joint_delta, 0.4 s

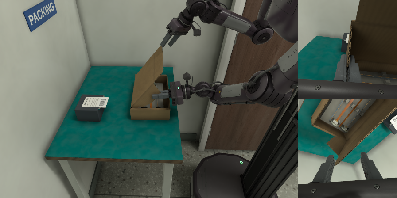R joints -6 15 -11 125 -5 -86 61, 486 -201 295, 52 -7 -85, 55 79 27, 50. L joints 18 -3 -86 46 77 -23 43, 515 7 142, 98 16 -14, 16 -99 3, 2. Torso joints 930. Base. Camera 425 685 685, 13 -76 -64, -99 -16 -1

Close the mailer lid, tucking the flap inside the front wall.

R638473430411572390633500 L500499500498500502503498
